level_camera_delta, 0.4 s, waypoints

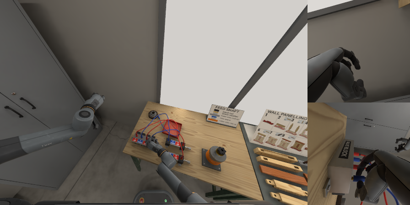R -18 787 367, -7 39 92, -95 -31 6, 3, tips 12 31 108, 25 56 109, 6 45 63, -14 43 56. L -380 453 466, -69 39 61, -59 19 -78, 14, tips 18 -25 108, 26 -68 109, 6 -44 75, -13 -40 67. Base. Camera 853, 0 71 70, 100 0 0

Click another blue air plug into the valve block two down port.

R502494501500501500510t503493500i501509500m500499504r500499503 L500500500500500500501t500500500i500500500m500500500r500500499 B500500500
